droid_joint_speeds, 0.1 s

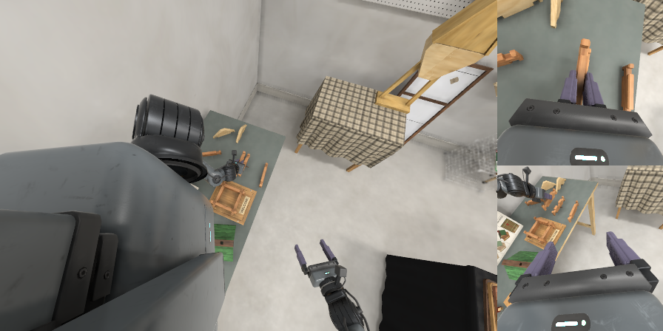R joints 37 42 -65 97 -49 9 -148, 396 -29 334, -8 81 -58, 100 6 -5, 94. L joints -36 33 -31 92 51 -45 -111, 158 445 114, 29 57 -77, 89 -45 0, 17. Torso joints 757. Base. Camera 166 56 1044, 4 36 -93, 99 -11 0

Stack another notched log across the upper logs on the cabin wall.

[0.00, -0.01, 0.00, 0.00, 0.00, 0.00, 0.00, 0.00, -0.14, -0.29, -0.43, 0.02, 0.73, 0.27, -0.39, 1.00, 0.000, 0.000, 0.000, 0.00]
